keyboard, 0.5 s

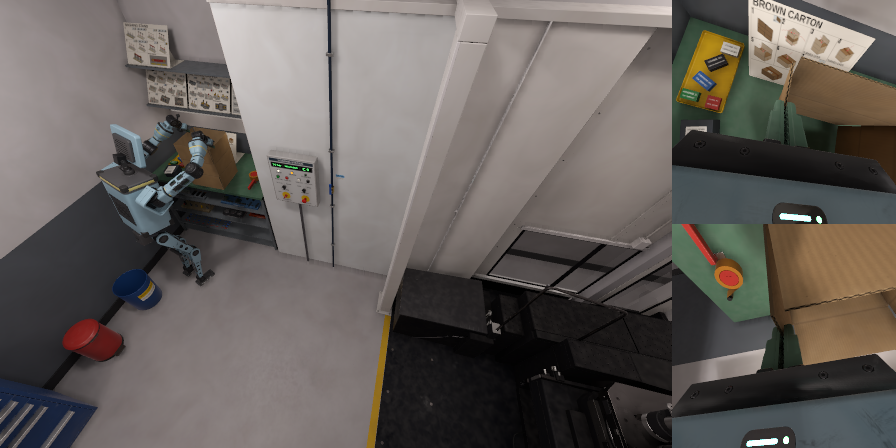R -1053 1281 1994, 9 82 56, -98 -2 20, 3. L -1360 1285 2257, 11 80 59, 98 0 -19, 3. Base. Camera 2589, 0 75 66, 100 0 0

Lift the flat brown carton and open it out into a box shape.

R> f11 x3 L> f11 x3
